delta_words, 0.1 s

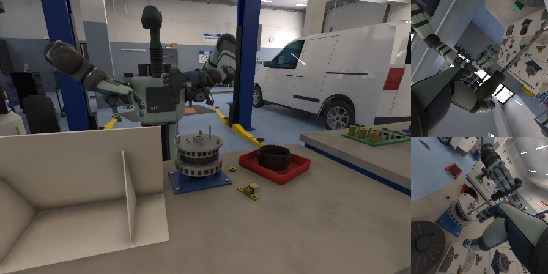R -223 142 602, 21 98 4, 96 -22 20, 53, tips 13 7 104, 20 72 105, 6 72 106, -8 34 55. L -89 56 631, -10 0 -99, 99 0 -10, 46, tips 12 -10 105, 18 -69 105, 4 -69 105, -10 -69 102. Base. Camera 384, 0 33 95, 100 -1 0

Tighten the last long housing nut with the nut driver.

R right 0 open 1t500500500i500500500m500500500r500500499 L left 2 ccw 9 close 1t500500500i500500500m500500500r500499500 B500500500
